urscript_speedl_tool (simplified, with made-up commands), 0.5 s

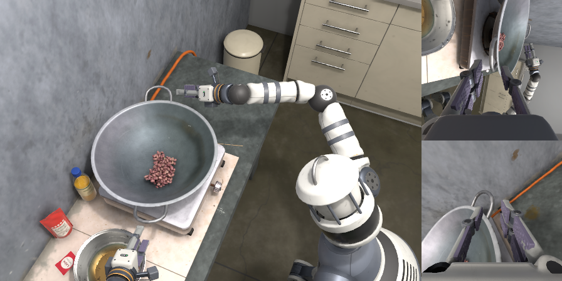R -89 1049 915, -79 44 43, 61 55 57, 34. L -193 1037 375, 12 53 84, 2 -85 53, 35. Camera 1304, 0 83 56, 100 0 0

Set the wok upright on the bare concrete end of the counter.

right: speedl(in_tool([0.000, 0.001, 0.089, 0.00, 0.00, 0.00]), a=5)
right: rq_move(184)
left: speedl(in_tool([0.000, 0.000, 0.088, 0.00, 0.00, 0.00]), a=5)
left: rq_move(180)
